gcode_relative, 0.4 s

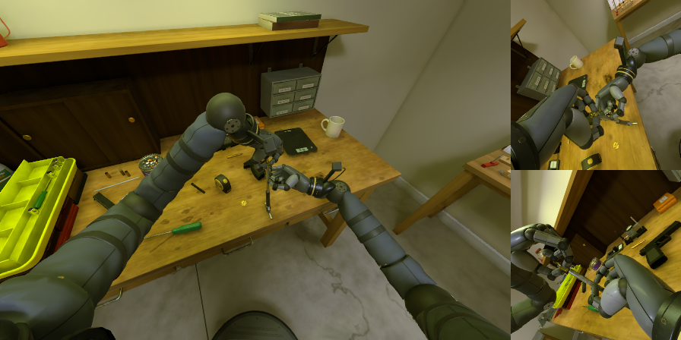R 496 -7 186, -40 92 0, 92 40 0, 0, tips 18 36 107, 19 55 108, 7 45 63, -10 43 56, -22 41 51. L 496 -11 249, -1 0 -100, -69 72 0, 1, tips 18 -34 106, 19 -57 108, 6 -44 66, -10 -42 59, -22 -41 53. Head 3 46. Camera 130 4 615, 69 4 -72, 5 -100 0

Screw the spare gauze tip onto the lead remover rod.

T1 G91 G1 X0.0 Y0.0 Z0.0 A0.0 B0.0 C0.0 S0.2
T2 G91 G1 X0.0 Y0.0 Z0.0 A0.0 B0.0 C0.0 S5.7
T2 M100 (thumb) 0.0 5.6 0.7
T2 M100 (index) -0.6 -9.1 1.8
T2 M100 (middle) 0.0 1.0 5.3
T2 M100 (ring) 0.1 0.9 4.0
T2 M100 (little) -0.2 1.2 2.8
